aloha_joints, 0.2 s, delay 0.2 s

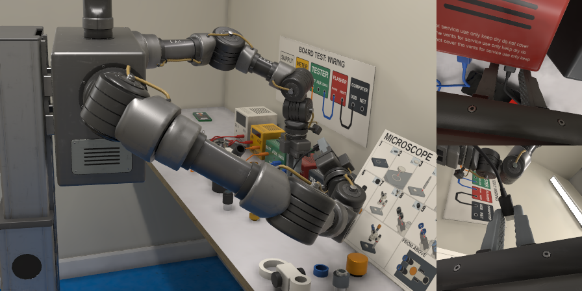R joints 63 24 -97 75 34 39 -47, 601 27 240, 10 94 33, -64 -19 75, 15. L joints 92 26 -119 63 -65 14 139, 632 317 52, 1 0 -100, 15 -99 0, 29. Torso joints 703. Base. Camera 4 -1352 716, 22 93 -31, 98 -22 3
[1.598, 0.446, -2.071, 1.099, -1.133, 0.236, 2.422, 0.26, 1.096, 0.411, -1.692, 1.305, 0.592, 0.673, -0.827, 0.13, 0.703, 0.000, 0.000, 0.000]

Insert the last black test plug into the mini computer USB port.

[1.664, 0.511, -2.048, 1.240, -1.154, 0.248, 2.449, 0.26, 1.090, 0.410, -1.692, 1.298, 0.595, 0.681, -0.829, 0.00, 0.706, 0.000, 0.000, 0.000]
